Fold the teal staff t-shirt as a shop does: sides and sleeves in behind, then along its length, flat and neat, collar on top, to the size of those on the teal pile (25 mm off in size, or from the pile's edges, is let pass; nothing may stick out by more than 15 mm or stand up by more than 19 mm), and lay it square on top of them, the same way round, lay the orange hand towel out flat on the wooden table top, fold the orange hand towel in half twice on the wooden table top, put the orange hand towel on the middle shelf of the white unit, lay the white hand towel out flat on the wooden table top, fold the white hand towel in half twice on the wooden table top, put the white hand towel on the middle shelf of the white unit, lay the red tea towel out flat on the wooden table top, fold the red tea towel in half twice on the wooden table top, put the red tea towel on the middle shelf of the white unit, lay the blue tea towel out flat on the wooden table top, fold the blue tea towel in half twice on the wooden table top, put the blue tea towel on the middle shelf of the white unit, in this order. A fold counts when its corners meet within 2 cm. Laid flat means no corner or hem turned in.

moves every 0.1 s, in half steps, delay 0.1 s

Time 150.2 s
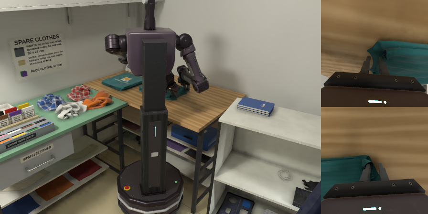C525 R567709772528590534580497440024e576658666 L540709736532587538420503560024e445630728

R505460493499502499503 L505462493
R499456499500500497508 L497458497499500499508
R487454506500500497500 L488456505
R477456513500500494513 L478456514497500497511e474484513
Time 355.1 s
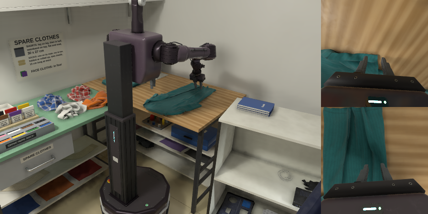C525 R584693739520595524582497443036e580600654 L494697751502600503534497594040e425599756

L509498513 B491498500
L508498512 B492499500
L506498510 B493499500
L504498507 B494499500
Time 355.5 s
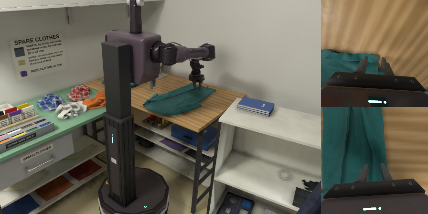C525 R582693736520595524582497443036e578600651 L494697751502600503534497594040e425599753

L504498504 B496499501
L503498503 B497499500
L501500501
hold
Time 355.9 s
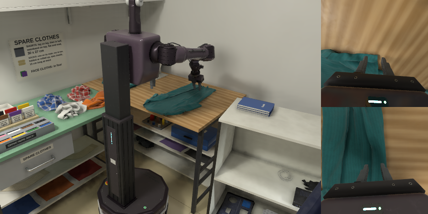C525 R582693735520595524582497443036e577600650 L495697751502600503534497594040e425599752

hold
L499498499
hold
hold
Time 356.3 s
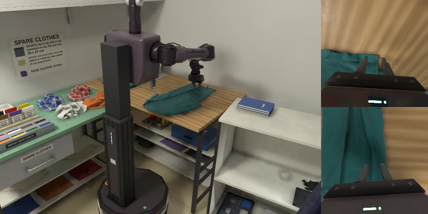C525 R581693735520595524582497443036e577600650 L494697751502600503534497594040e425599752

hold
R500500484497494503500 L500498497500494500500
R501502467493488504503 L500498497500486500500
R500504449490482504500 L502500496499478501500
R499504439487476506504 L502500496499472501503
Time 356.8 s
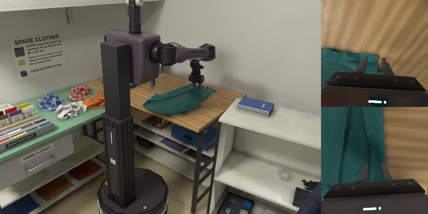C525 R581694730516596521587497450036e580599646 L495697751502600502525497597040e425599752

R500506433485474508500 L504498496499470501500
R500506433485472508500 L504498496499470501500
R500506433484472506500 L503500497499470501500
R501506435484474506504 L501500499500472500500
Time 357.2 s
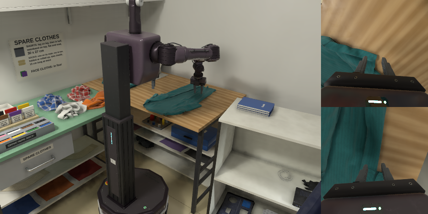C525 R582695717508599514594497467040e584597639 L495698751500600501504499600043e427601752

R500506433484474506500e508486485 L501498499499472499500
R500506436485474508500 L502498496497472500500
R500504449487480506500 L502500496499476501500
R499504463490486504500 L500500497500482500500
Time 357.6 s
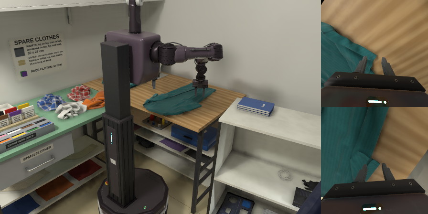C525 R582697703501600502599499488044e586595634 L496698751500600500481500598043e427602752

R498500480
L499498499500498500500
R500498497500500500500
hold
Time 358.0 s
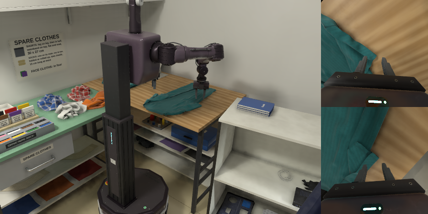C525 R582697700500600500600500491044e587595634 L496698751500600500477500597043e427602751

hold
hold
hold
R497498500
L500498497
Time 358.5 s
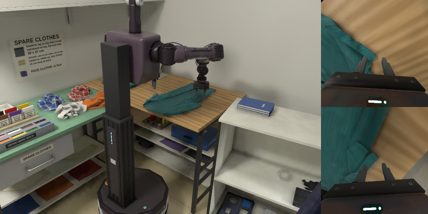C525 R582697700500600500600500491044e587595634 L496698751500600500477500597043e427602751

hold
hold
hold
R504510499 L506508500
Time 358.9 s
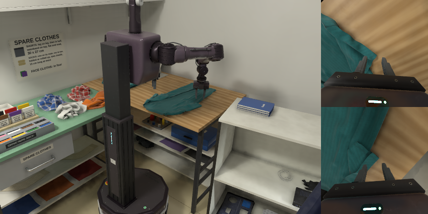C525 R582697700500600500600500491044e587595634 L497698751500600500477500597043e427602751

R510522499500500500497 L510520502
R514534501501500501500 L512532505
R517540501 L515538505497500500497
R514538501501500501500 L510536502
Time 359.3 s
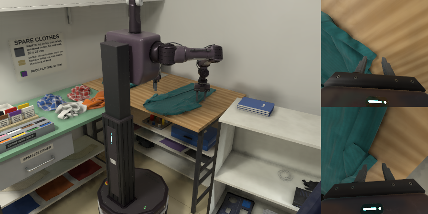C525 R585704701499600500600501491040e586599635 L499704752500600499477501597043e432605751

R506532500 L506532500
R500528500 L500528500
R497526497500500500500 L499524499
R499522499 L497522497
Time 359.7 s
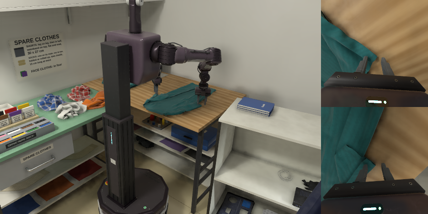C525 R586712701498600500600502491041e584603637 L500712752500600499477501597040e434609750

R500520497 L499520499e513504499
R499514499 L500514500
R497508497500500500494 L500508497500500500495
R497508497
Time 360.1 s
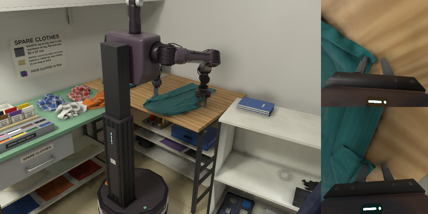C525 R586714701498600501600502491040e584605638 L500714752500600498477502597035e435609750

R495508497500500500489e495498512 L500506494500500500494
R493506498e495498510 L501506492
R490506498499500499484 L499506493500500500495
R495506497499500499500 L501506492
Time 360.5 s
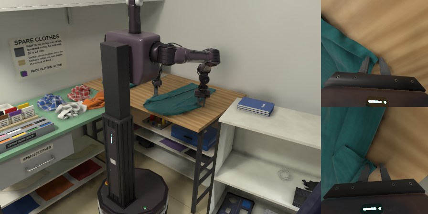C525 R584714702498600501600502491024e583604639 L501714751500600498477502597023e435609750

R495508497500500500493 L499506493500500500493
R492508497 L499506490
R495506497500500500495 L499506493500500500496
R492508497499500501500 L501506492
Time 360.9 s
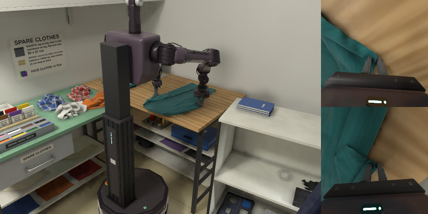C525 R583714702497600501600503492012e584604638 L501714750501600497477503597013e435609750

R493508495499500501494 L501506492497500500494
R490508495500500503494 L501506489496500498494
R492508497500500503500 L499506490496500498500
L499506490497500500500
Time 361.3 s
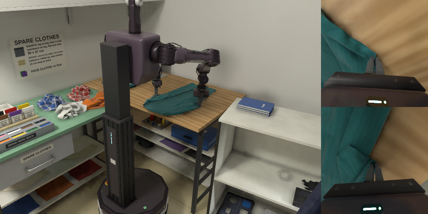C525 R582714702495600501600505491004e584604638 L501714749502600495477505597005e435610750

hold
R495508494499500501500
hold
hold
R496498493500500500500 L496498496500500500500
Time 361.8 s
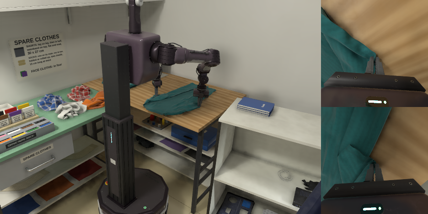C525 R582714702495600501599505491004e583604638 L501714748501600495477505597005e435610750

R496488490 L492488497503500500500
R501472486500500497500 L489472499
R501460483502500493500 L486458499504500499500
R501458477 L485452498507500499500
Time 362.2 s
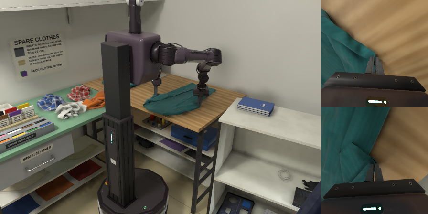C525 R582709700497600501600503491004e586601634 L499709749502600497477503597004e431607751

R500460473502500496500 L486452494507500499500
R502464472502500496500 L488452492506500500500
R502466469500500494500 L488454492
R501468467502500496500 L489452491504500499500
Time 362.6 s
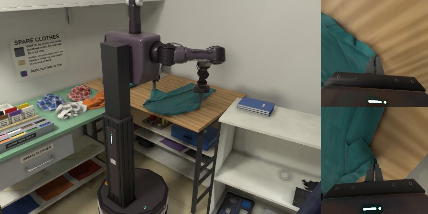C525 R583700693501600503600499491004e589597627 L496697747502600502477499597004e426603751

R501468465500502497500 L488448487504500499500e489476502
R500470455 L485446484e490460504
R497470449500504500500e508480455 L484444479501500499500e494450502
R498472443 L484442476503500497500
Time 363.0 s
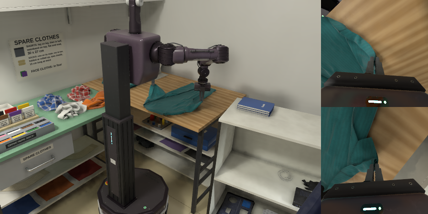C525 R583693683502600503599498489004e591593616 L494685744504600504477497597004e423594752

R496476442500504500500 L485444474
R492482446500504500500 L485448474501500499500e499434496
R492486451500504500500 L489450475e503422495
R493492456500504500500 L494450476501500499500e505448493
